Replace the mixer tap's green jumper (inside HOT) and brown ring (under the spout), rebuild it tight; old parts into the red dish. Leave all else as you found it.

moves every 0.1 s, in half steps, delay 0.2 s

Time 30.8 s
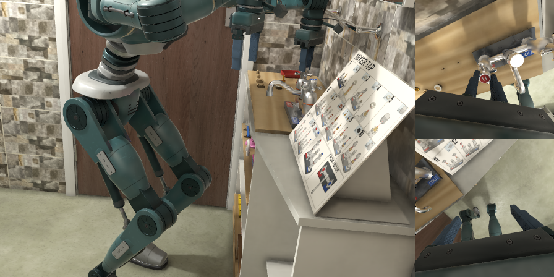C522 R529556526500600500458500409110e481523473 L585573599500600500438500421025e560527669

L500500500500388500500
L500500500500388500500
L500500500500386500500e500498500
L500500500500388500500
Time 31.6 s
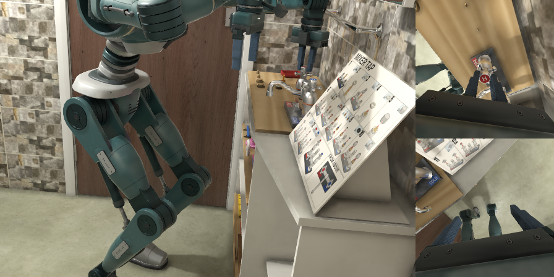C522 R529556526500600500458500409110e481522473 L585573599500600500579500438025e560527669

hold
hold
hold
L500500500500544500514
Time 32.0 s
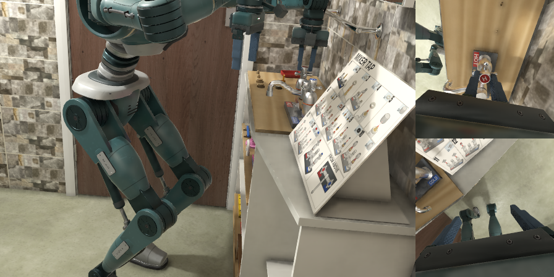C522 R529556526500600500458500409110e481523473 L585573599500600500599500485025e560527669

L500500500500590500512
L500500500500608500500e500496500
L500500500500608500500
L500500500500608500500
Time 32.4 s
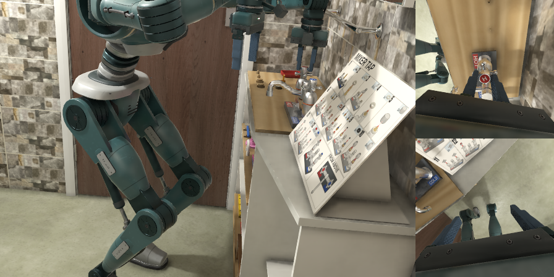C522 R529556526500600500458500409110e481523473 L585573599500600500589500454034e560527669

L500502500500610500500
L500500500500610500500
L500500500500608500500e500496500
L500500500500608500500
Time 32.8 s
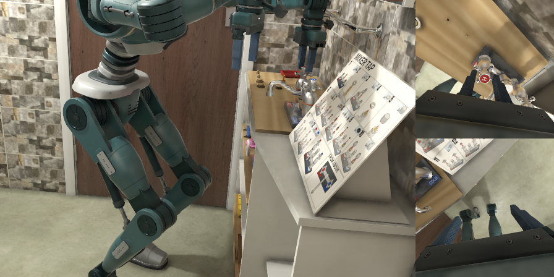C522 R529556526500600500458500409110e481523473 L586573599500600500529500404037e560527669

L500500500500610500500
L500502500502610499500
L500500500502608499500e502494499
L500498500500608500500
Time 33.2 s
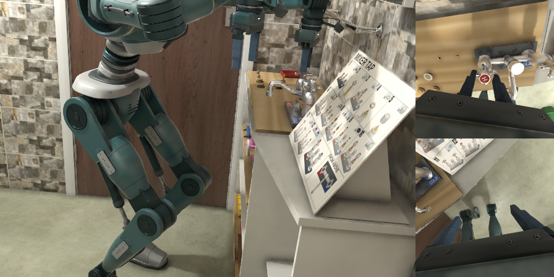C522 R529556526500600500458500409110e481522473 L585573599500600500451500413037e560527669

L500498500500608500500
L500500500500610500500
L500502500502610499500e500496500
L500500500502610499500
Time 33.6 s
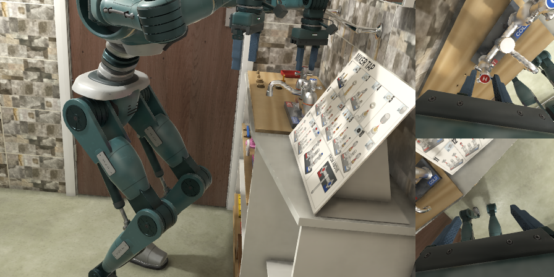C522 R529556526500600500458500409110e481523473 L586573599500600500403500475037e560527669

L500498500500608500500
L500500500501610502500
L500500500500602500477
L500500500500562500500
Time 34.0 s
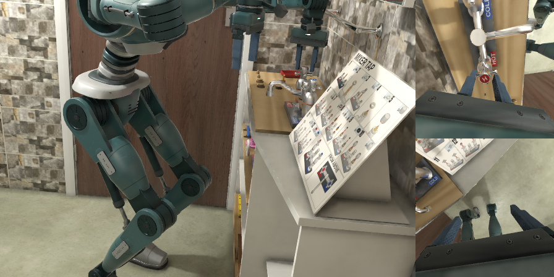C522 R529556526500600500458500409110e481523473 L585573599500600500415500552037e560527669

L500500500500512500500
L500500500500456500500e500496500
L500500500500414500500
L500500500500394500500
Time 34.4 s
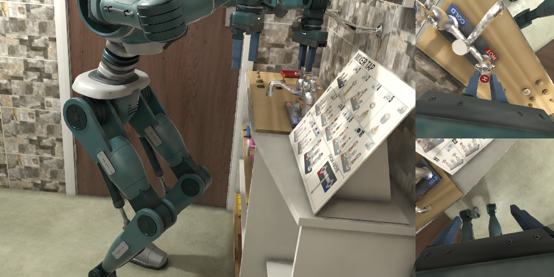C522 R529556526500600500458500409110e481523473 L585573599500600500447500585025e560527669

L500500500500390500500e502496499
L500500500500392500500
L500500500500392500500
L500500500500392500500
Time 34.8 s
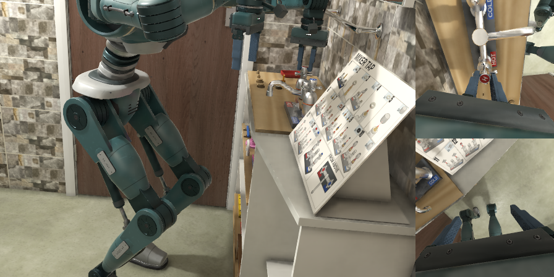C522 R529556526500600500458500409110e481523473 L585573599500600500405500530025e560527669

L500500500500392500500
L500500500500390500500e500498500
L500500500500392500500
L500500500500392500500
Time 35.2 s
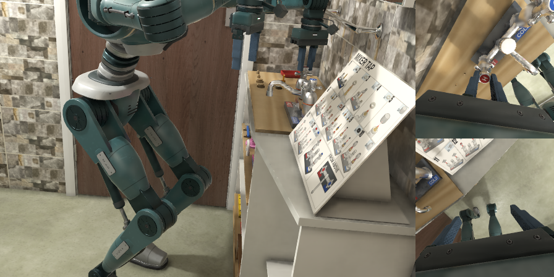C522 R529556526500600500458500409110e481523473 L586573599500600500417500444025e560527669

L500500500500392500500e500498500
L500500500499390498500
L500500500499390498500
L500500500500390500500
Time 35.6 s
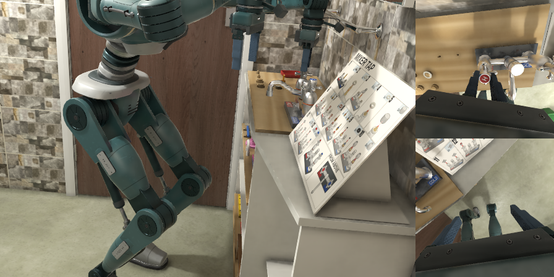C522 R529556526500600500458500409110e481523473 L586573599500600501473500404025e560527669

L500500500498392501500e500496503
L500500500497392500500
L500500500499392498500
L500500500499392498500
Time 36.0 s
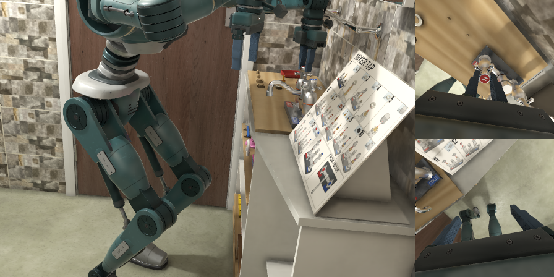C522 R529556526500600500458500409110e481523473 L586573599500600500550500414025e560527669

L500500500499400498500
L500500500500436500500
L500500500500474500500
hold
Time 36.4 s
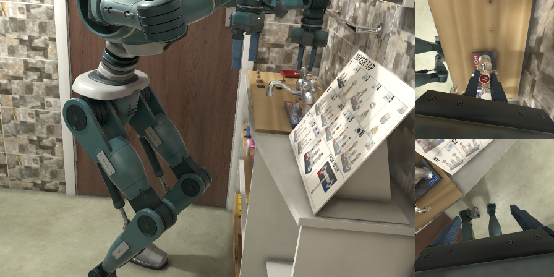C522 R529556526500600500458500409110e481523473 L585573599500600500596500473025e560528669

hold
L500500500499546498515e500494500
L500500500500590500512
L500500500500608500500
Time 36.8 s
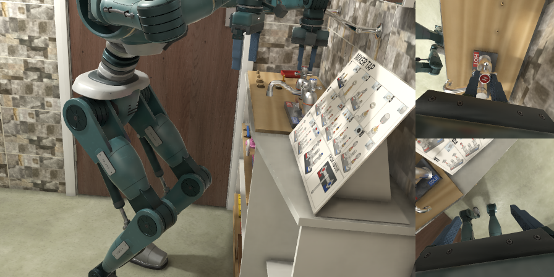C522 R529556526500600500458500409110e481523473 L585573599500600500599500485025e560528669

L500502500500608500500
L500500500500608500500e500494503
L500500500500610500500
L500500500500610500500
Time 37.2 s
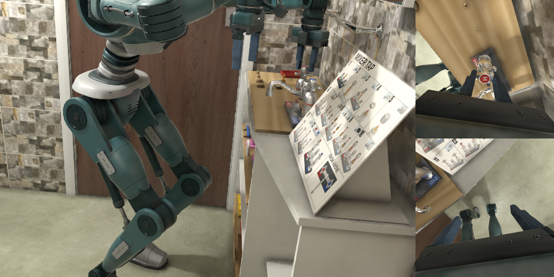C522 R529556526500600500458500409110e481523473 L586573599500600500564500423037e560528669

L500500500500610500500
L500500500502608499500
L500500500502608499500e500496500
L500500500500608500500
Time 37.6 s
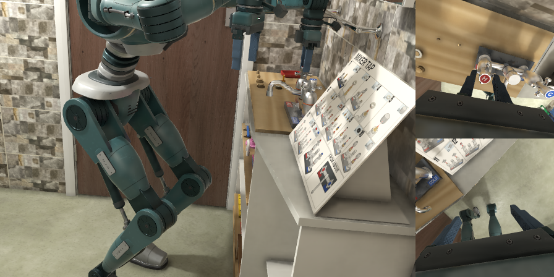C522 R529556526500600500458500409110e481523473 L585573599500600500489500401037e560527669

L500500500500610500500
L500500500500610500500
L500500500500608500500e500494503
L500500500500608500500
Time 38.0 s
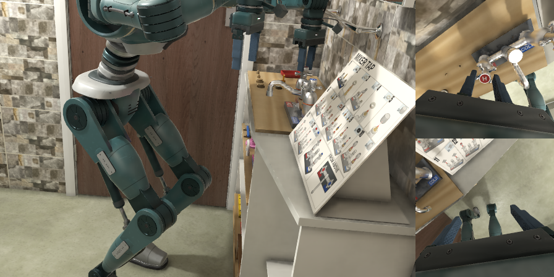C522 R529556526500600500458500409110e481523473 L586573599500600500421500439037e560527669

L500500500502610499500
L500500500502610499500
L500500500502608499500
L500500500500608500500e500496500
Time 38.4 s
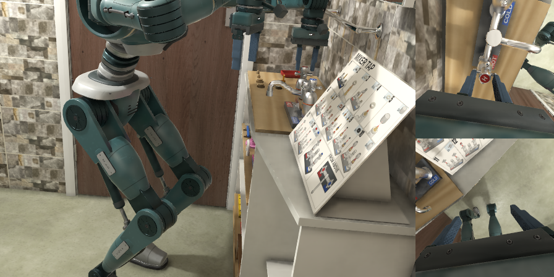C522 R529556526500600500458500409110e481523473 L585573599500600500401500515037e560527669

L500500500500600500477
L500500500500562500500
L500500500500514500500
L500500500500458500500
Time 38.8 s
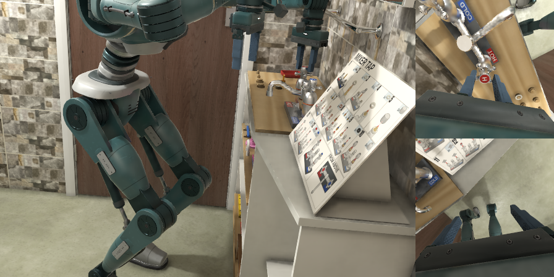C522 R529556526500600500458500409110e481523473 L585573599500600500440500580035e560526669

L500500500500414500500
L500500500500394500500e500498500
L500500500500392500500
L500500500500390500500
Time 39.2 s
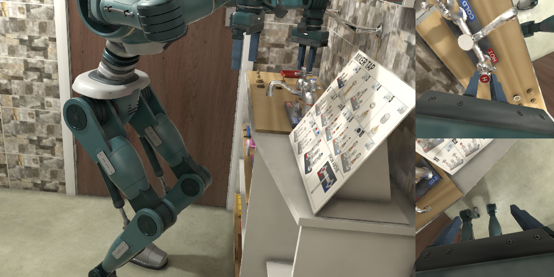C522 R529556526500600500458500409110e481523473 L585573599500600500424500565024e560527669

L500500500500390500500e502496499
L500500500500392500500
L500500500500392500500
L500500500500392500500
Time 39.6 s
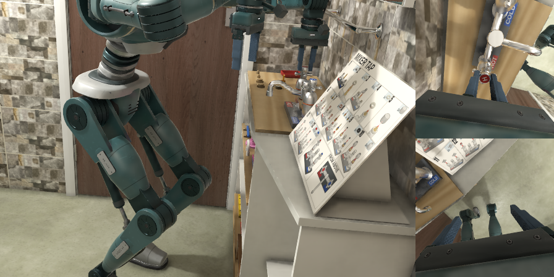C522 R529556526500600500458500409110e481523473 L585573599500600500400500490024e560527669

L500500500499390498500
L500500500499392498500e500496500
L500500500498392501500
L500500500498392501500
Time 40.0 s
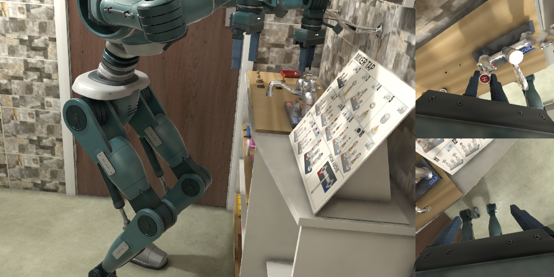C522 R529556526500600500458500409110e481523473 L585573599500600500446501416024e560527669

L500500500500390500500
L500500500499392498500e500494503
L500500500499392498500
L500500500500390500500
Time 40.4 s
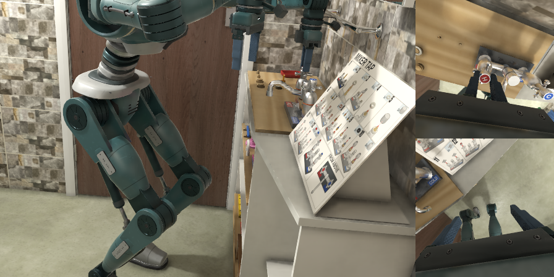C522 R529556526500600500458500409110e481523473 L585573599500600501513501401024e560527669

L500500500498392501500
L500500500499392498500
L500500500500398500500
L500500500500436500500
